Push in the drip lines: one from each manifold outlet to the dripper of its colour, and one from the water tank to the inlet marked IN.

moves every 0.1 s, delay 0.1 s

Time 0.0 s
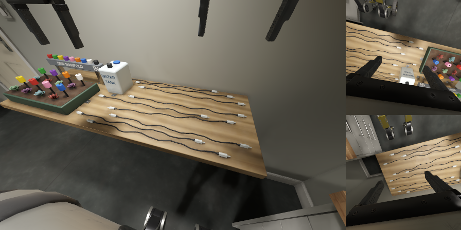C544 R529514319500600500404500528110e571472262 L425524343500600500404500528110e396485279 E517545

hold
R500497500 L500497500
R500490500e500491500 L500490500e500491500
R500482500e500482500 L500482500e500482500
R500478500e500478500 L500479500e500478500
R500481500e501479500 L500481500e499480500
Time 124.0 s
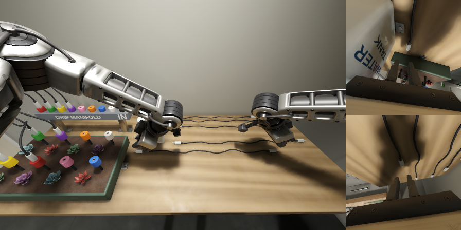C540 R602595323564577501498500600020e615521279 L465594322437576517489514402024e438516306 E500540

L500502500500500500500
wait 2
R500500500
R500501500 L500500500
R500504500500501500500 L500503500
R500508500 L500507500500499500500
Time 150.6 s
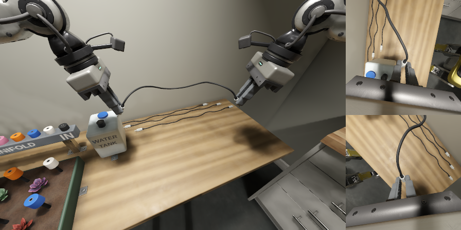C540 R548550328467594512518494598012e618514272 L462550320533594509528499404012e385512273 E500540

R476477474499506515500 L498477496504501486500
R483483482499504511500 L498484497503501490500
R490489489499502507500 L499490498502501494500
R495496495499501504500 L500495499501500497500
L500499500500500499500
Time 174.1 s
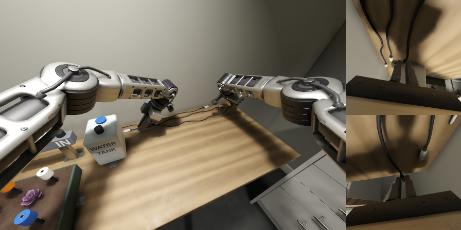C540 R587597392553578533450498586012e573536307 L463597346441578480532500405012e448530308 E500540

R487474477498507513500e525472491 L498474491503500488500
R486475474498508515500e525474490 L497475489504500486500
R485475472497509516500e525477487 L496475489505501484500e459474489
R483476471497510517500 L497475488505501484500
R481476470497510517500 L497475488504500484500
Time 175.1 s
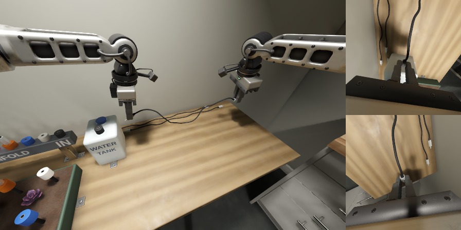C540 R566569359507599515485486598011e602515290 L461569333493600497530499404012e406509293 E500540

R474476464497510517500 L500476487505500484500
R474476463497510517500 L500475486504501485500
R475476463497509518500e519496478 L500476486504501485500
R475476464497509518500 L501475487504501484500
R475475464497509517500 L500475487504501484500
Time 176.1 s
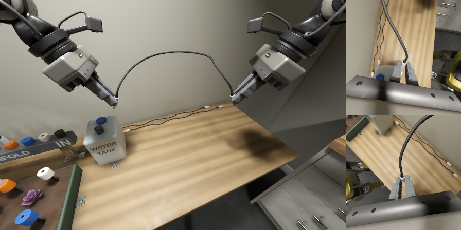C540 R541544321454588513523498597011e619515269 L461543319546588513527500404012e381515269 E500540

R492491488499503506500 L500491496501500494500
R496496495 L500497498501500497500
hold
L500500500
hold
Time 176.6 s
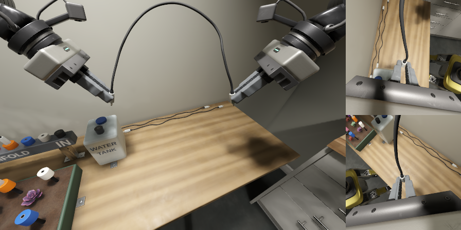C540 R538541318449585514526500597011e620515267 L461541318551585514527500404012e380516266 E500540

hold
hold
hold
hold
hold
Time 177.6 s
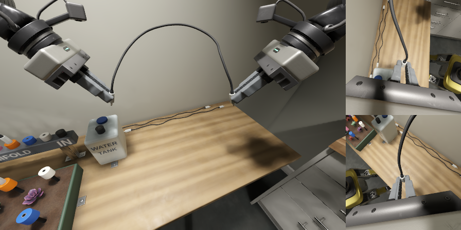C540 R538541318449585514526500597011e620515267 L461541318551585514527500404012e380516266 E500540

B498500534
R499500500 L499500500 B498500543
B497500551
B497500558
B497500564
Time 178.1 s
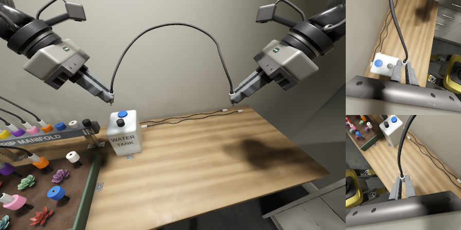C540 R538541318449585514526500597011e620515268 L461541318551585514527500404012e380516266 E500540

L499500499 B497500570
R499500500 B496499575
B496499579
B496500581
B496500582
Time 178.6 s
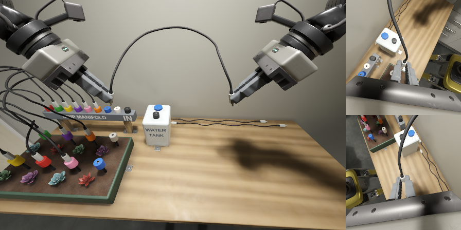C540 R538541318449585514526500597011e620515268 L461541317551585514527500404012e379517266 E500540

B496500583
B496500582
B496500580
B496499576
B496499572
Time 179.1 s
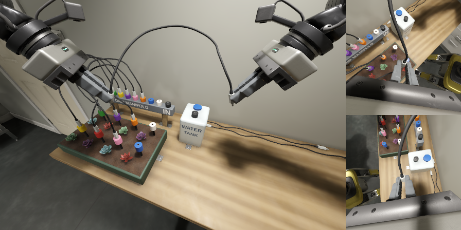C540 R538541318450585514526500597011e620515268 L461541317551585514527500404012e380517266 E500540

B496500567
B497500561
B498500554
R501500500 L501500501 B498500546
B498500538
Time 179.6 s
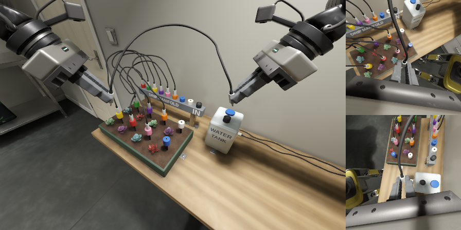C540 R538541318450585514526500597011e621515266 L461541317551585514527500404012e380517268 E500540

L501500500 B498500529
R501500500 B499500520
B500500510
R501500500
hold
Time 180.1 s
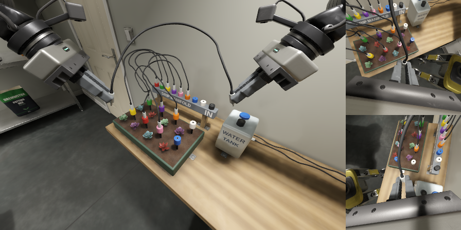C540 R538541318449585514526500597011e620515267 L461541318551585514527500404012e380516266 E500540

hold
hold
R500500501
R500502505501501501500 L503502500500500499500
R499504511501503503500 L508506500501501498500
R497507522502507505500 L516511499501502496500
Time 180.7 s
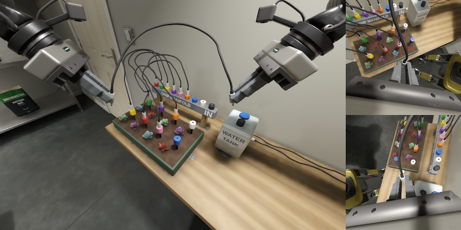C540 R538541319449585515526499596011e620515268 L461541318552584514527500404012e380517266 E500540

R496510532504509507500 L523516499501502493500
R496513540505511509500 L528520499502502491500
R496514545506513510500 L531522499502503491500
R496515546506514510500 L532522498502503491500
R496516546506513510500e494507512 L532523498502502490500
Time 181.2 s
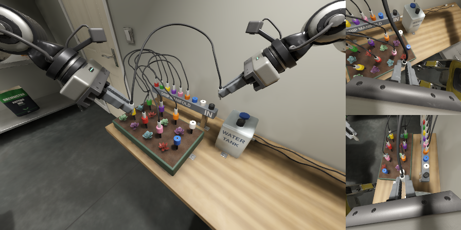C540 R536548339441575532545498589011e619520272 L476551317563576514522499402012e381521271 E500540

R496518544505512510500e493507513 L530525498502502491500
R496520540505511508500e493508513 L527527499502502492500
R498522533504509506500e493508512 L523527499502502494500
R498521526503506505500 L518525499501502495500
R499516518502504504500 L512519499501501497500e506505508
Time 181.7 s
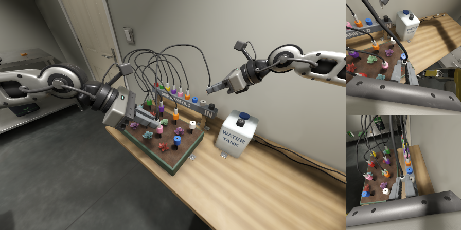C540 R534558359439563548561499579011e615524279 L490565316574566514518500402012e385528278 E500540

R500510510501503502500 L506512500
R500504504 L502504500
L501501499
hold
L500500500
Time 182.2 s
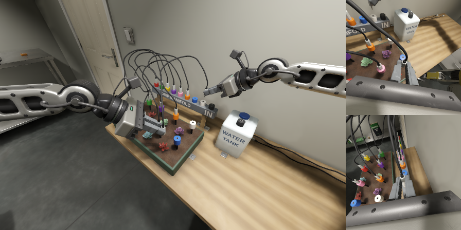C540 R534562363439560551564500577011e614525280 L493569316575564514518500402012e386528279 E500540

hold
hold
hold
hold
hold
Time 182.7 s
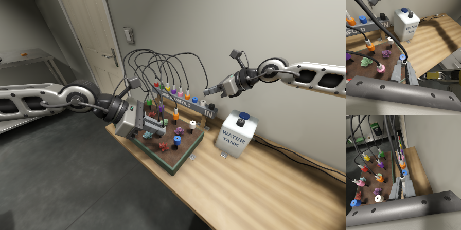C540 R534562363439560551564500577011e614525280 L493569316575564514518500402012e386528279 E500540

R497502502 L504502501
R493504505 L508504501
R489508510 L514508502
R486510512 L518510504
R485510513 L519509504
R487507511 L517506503
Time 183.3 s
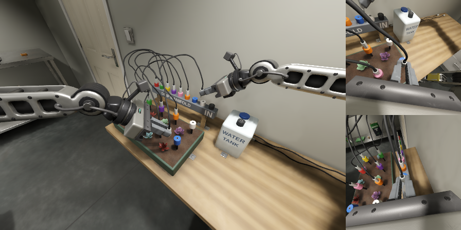C540 R529566368439560551564500577011e609526286 L499573317575565514518500402012e391529286 E500540

R491503507 L512503502
R494501504 L507502501
R497501502 L503501500
hold
R501502500 L500502500
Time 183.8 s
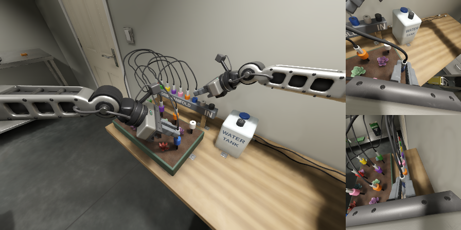C540 R525567371439560551564500577011e607527289 L504574318575564514518500402012e394529289 E500540

R501504500 L500504500
R500508500 L500508500
R500510500500500499500 L499510500
R499510499 L500510500500500501500
R499513500498499499500 L500511500
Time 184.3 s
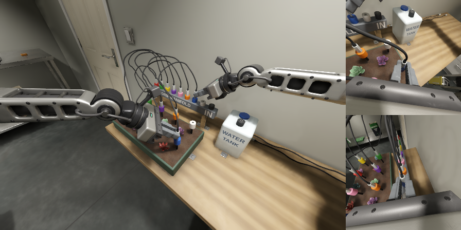C540 R526569371439560552564499577010e607528289 L504577319576564514518501402012e395530289 E500540

hold
hold
L500508500498500502500
hold
R500511500 L500509500
R500516499497500498500 L499512500
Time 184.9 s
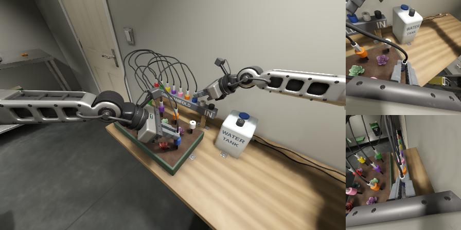C540 R526570371439560552564499577010e607528290 L504577319576564515518501402012e395531290 E500540

R501521499496500497500 L499516500498500503500
R501527499495500496500 L499519500498500504500
R502532499495500495500 L498519500498500505500
R502532499494500495500 L498520500
hold
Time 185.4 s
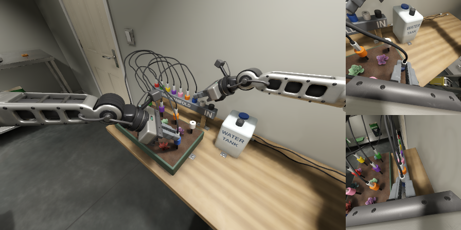C539 R526571372439559553564497577011e607529291 L504579320576564516519502402012e395532291 E500540

R502531499
hold
hold
R502523499494499496500 L499516500497501505500e505499504
R501518499495499497500 L499513500497501504500e503497503
R501513499496500498500 L499509500497500503500
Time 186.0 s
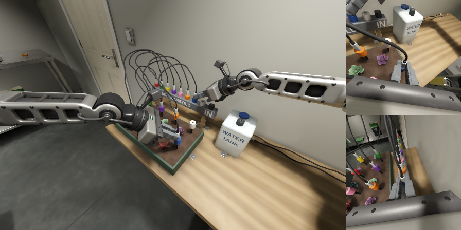C540 R526571371439560552564499577010e607529290 L504578319576564515518501402012e395530290 E500540

R500507500497500499500 L500505500498500502500
R500502500498500499500 L500501500498500501500
R500498500499500500500 L500498500499500500500
R500497500
L500497500
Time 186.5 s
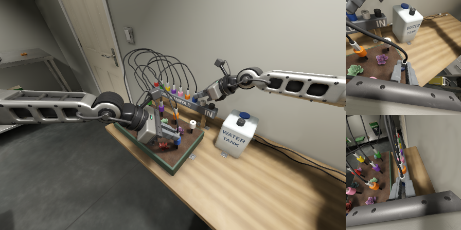C540 R526571370439560551564500577010e607529289 L504578318576564514518500402012e394530289 E500540

hold
hold
R500497500501500500513 L500497500500500499512
hold
L499501499
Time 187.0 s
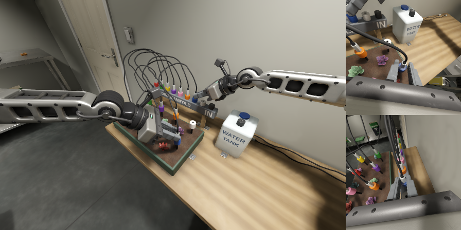C540 R525570371439560552564499577023e607529289 L504577318576564514518500402024e394530289 E500540

hold
R501502499 L499501500
R503498497 L496498499
R507493493 L491493498
R512489489 L485488497
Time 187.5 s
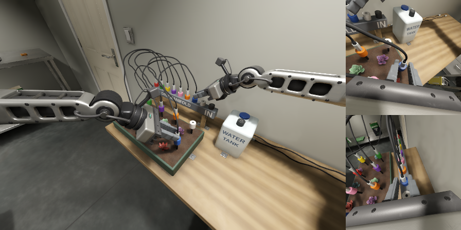C540 R527569369439560551564499577023e608528287 L502576318576564514518500402024e393530287 E500540

R516483485499499499500 L480481496500500502500
R518476481498498497500 L475474496499500504500
R518470476497497494500e512484483 L472468497498500507500
R517467472495495490500e509478484 L470464497498499510500
R515469470493494488500 L471465498498499512500
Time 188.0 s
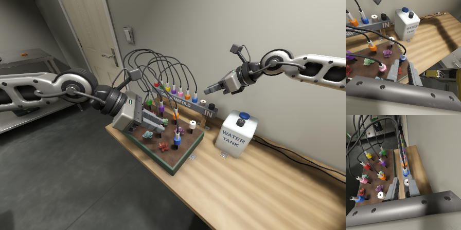C540 R536555358442567546560497580023e615521278 L489561316569571513519500402024e385523278 E500540

R512475470493494487500 L472470499497499513500
R509482471492493486500 L475478500496499515500
R505489471492492484500 L478486501496498516500
R502494471491492484500 L480491502496498516500
R501497471491492484500 L480492502496499516500e511480505
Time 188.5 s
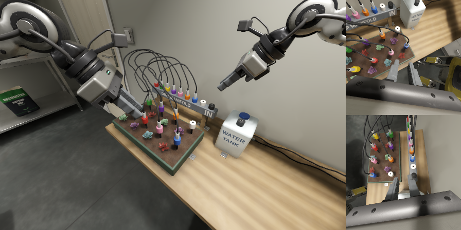C540 R540546344456584531550494587023e615514276 L477551316550586510521499402024e386516276 E500540

R501496471491492484500 L480492502496499516500
R502496471492492484500 L480491502497498517500
R503495471492493484500 L480491501497498517500
R503495471492493485500 L480490501497499516500
R502495472492493485500e488483504 L481491501496499515500
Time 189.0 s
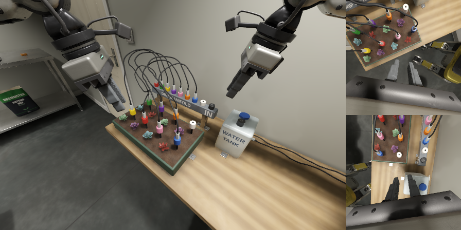C540 R542544327482598511534496594023e609505279 L465545317519598504524499403024e392505279 E500540

R502495475492493486500e487483504 L482492502497499514500
R502496480494494489500 L486493501498499512500
R501498486496496493500 L491495501498499508500
R501499492497498496500 L495498500499499504500
hold
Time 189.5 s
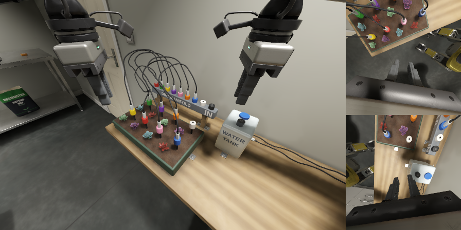C540 R543542317499600500525500597023e604500281 L458542317502600500526500404024e396501281 E500540

hold
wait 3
B500500498
B501500491
B501500481
B502500470
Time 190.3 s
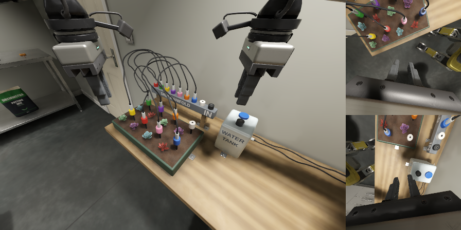C540 R543542317499600500525500597023e605500280 L458542317502600500526500404024e397501282 E500540

R501500500 L501500501 B502500461
B502500452
L501500500 B503500444
L501500500500501501500 B504500437
R501500500 B504500431
